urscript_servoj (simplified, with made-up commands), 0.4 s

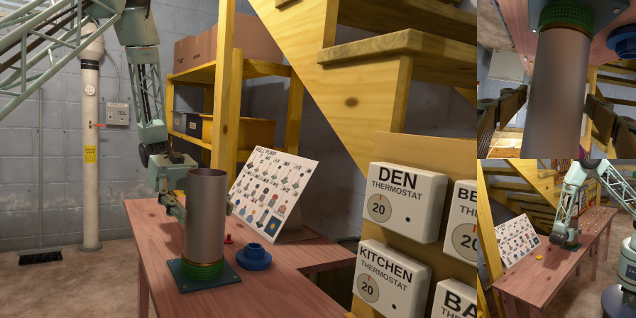R joints 43 43 122 -53 84 -12, 180 -505 156, -95 -20 -26, 21 -98 0, 111. Torso joints 15. Camera -472 -287 386, 90 -41 -15, -40 -91 7
servoj([0.7503, 0.7543, 2.1278, -0.9183, 1.4663, -0.2133])
rq_move(94)
set_torso([0.015])

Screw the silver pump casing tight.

servoj([0.7516, 0.7424, 2.1309, -0.9165, 1.4568, -0.2173])
rq_move(91)
